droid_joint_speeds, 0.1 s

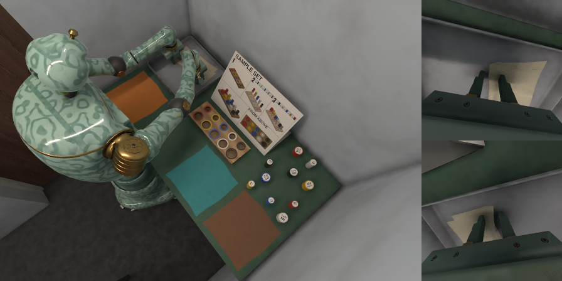R joints 63 -11 -55 38 58 -94 -12, 586 9 20, 18 -3 -98, -97 14 -18, 31. L joints 47 4 -15 62 50 -116 133, 587 200 18, 10 0 -100, 99 -13 9, 31. Torso joints 344. Base. Camera 91 -579 1164, 24 24 -94, 70 -71 -1

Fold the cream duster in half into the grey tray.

[0.01, -0.01, 0.00, -0.03, 0.00, 0.02, -0.02, 0.72, 0.01, 0.00, -0.01, -0.05, -0.02, 0.05, -0.03, 0.72, 0.000, 0.000, 0.000, 0.00]
